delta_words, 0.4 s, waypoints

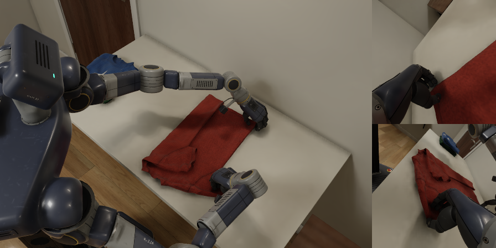R 123 1082 588, 0 100 1, -56 -1 83, 29, tips 15 24 124, 21 69 125, 4 68 125, -13 68 122, -28 69 109. L 282 1081 895, 13 98 16, -81 1 59, 26, tips 15 -26 124, 21 -68 126, 4 -66 125, -12 -65 122, -28 -68 110. Base. Camera 1897, 0 77 64, 100 0 0

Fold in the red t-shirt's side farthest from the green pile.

R left 2 down 4 away 3 tipaway 0 close 13t500507500i500492500m500494500r500492500l500492500 L left 5 down 3 away 5 tipaway 0 close 11t500496500i500507499m500506500r500508500l500509500 B500500500
